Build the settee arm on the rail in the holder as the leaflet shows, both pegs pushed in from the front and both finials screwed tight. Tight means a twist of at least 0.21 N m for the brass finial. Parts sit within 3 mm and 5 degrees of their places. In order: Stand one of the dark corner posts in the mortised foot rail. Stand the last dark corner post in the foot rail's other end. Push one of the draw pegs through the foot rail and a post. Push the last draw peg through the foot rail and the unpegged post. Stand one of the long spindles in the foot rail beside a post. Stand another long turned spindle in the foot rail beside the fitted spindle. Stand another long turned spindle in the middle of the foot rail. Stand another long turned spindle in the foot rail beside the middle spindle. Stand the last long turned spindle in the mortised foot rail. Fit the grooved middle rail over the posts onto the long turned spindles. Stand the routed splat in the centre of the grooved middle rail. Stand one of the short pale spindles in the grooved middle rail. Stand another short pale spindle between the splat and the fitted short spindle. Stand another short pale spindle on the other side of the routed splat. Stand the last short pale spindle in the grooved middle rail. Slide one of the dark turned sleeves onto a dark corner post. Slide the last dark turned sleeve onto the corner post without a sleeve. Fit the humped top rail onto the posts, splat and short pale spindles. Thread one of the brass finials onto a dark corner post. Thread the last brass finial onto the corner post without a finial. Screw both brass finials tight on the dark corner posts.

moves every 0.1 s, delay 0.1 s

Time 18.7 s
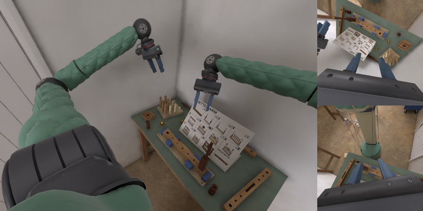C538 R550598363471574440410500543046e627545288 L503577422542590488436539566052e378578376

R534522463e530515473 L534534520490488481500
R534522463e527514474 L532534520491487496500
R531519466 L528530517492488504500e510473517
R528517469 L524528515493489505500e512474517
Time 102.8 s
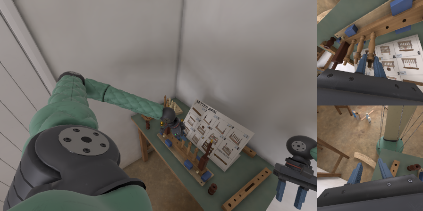C538 R620648289471574439410500543046e675565209 L542667380554584496509499600020e394575389

L500512498
L500506498
hold
L499501498
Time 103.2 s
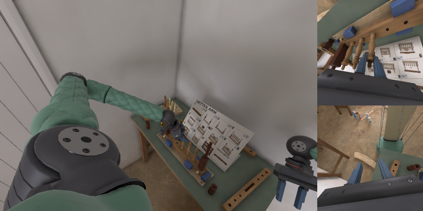C538 R620649289471574439410500543046e675565209 L542671380554584496509499600020e396577390

hold
L499501498500500500511
hold
hold
hold
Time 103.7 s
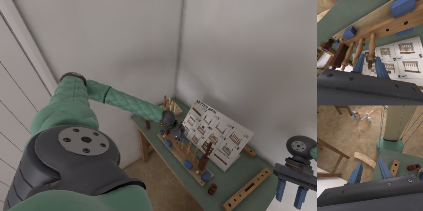C538 R620649289471574439410500543046e675565209 L542671380554584496509498600031e395577390

L499497499
L496493499
L493487499
L489480500
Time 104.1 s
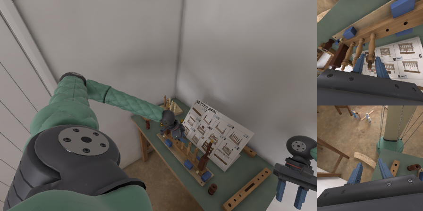C538 R620649289471574439410500543046e675565209 L541671380554584496509499600031e395576390

L489474503500499501500
L498470513500497501500
L511471524499494502500
L522475532497487505500
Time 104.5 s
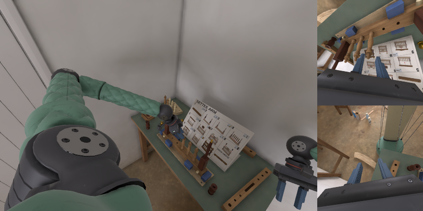C538 R620648289471574439410500543046e675565209 L539660384553585498506499600031e391571389

L527477537496480507507
L525480540496475508500
L519483542497472508500
L511487544498471507500e532508514
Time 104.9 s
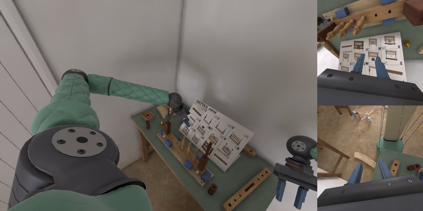C538 R620649289471574439410500543046e675565209 L549651401543590507476504597038e402575394

L503493546499470506500
L493499547500470505500
L486504549501470505500
L482507548502472504500
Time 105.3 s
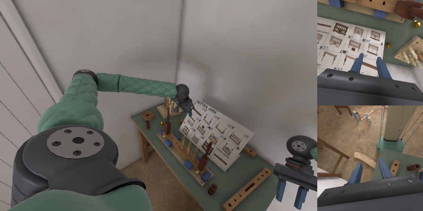C538 R620648288471574439410500543046e675565209 L549649421529593521437502577038e409576397

L480508548502472503500
L479509548503472502500
L479509547505473501500e513506504
L478509547506473501500
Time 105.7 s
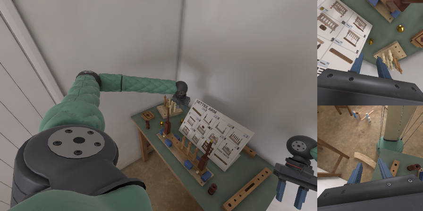C538 R620648288471574439410500543046e675565208 L542653439516594531413498550038e410578397

L478508548506472500500
L478508548507472499500
L479508547508474499500
L479508547509475499500
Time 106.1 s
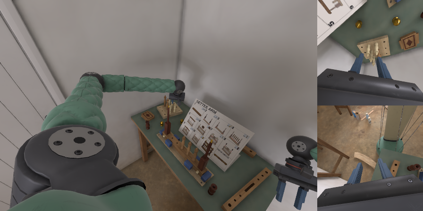C538 R620649288471574439410500543046e675565208 L533657460501591542401496511038e414580398

L479508548509477498500e521511505
L480508544507483498500e520509505
L483508538505489499500e519509504
L489510522503495500500
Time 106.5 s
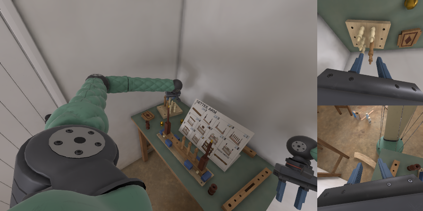C538 R620648288471574439410500543046e675565208 L524661480489586550402499479038e419583399

L495511508
L499507500
hold
hold
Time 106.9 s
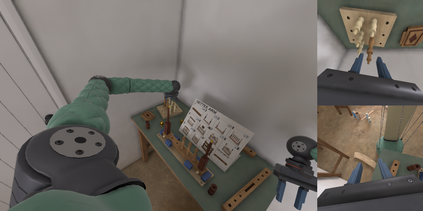C538 R620649288471574439410500543046e675565208 L522666487486585551403500474038e421585399

L501505500501500500500
L501512502
L499519507501500501500
L496520511
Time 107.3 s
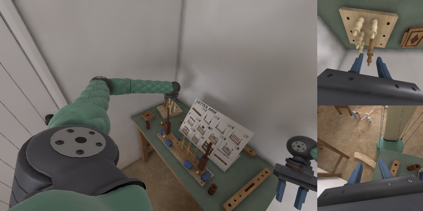C538 R620649288471574439410500543046e675565208 L522669487486585552403500474038e422587399

L496516510
L498509506501501499462
L499503502
L499499499500500500500
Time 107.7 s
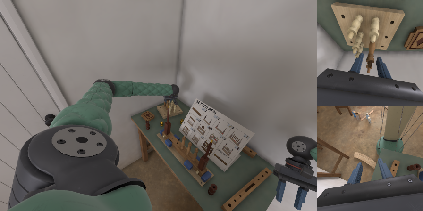C538 R619649288471574439410500543046e675565208 L521677492486584552403500475038e425590399

hold
hold
hold
hold
L500493499
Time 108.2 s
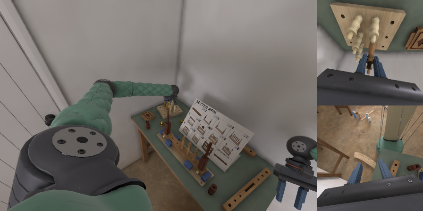C538 R620649288471574439410500543046e675565208 L521677492486584552403500475020e425590399

L500486498
L500479498
L500473497
L500464495500501500500e500488503
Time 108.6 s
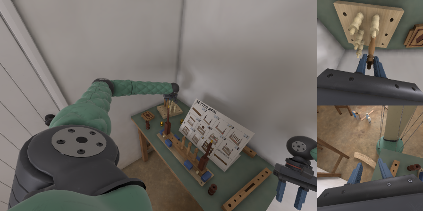C538 R620649288471574439410500543046e675565208 L521672492486584552403500475020e424589399

L501455492499504501500
L501448489496509501500
L503448485494513502500
L508460475493518502500
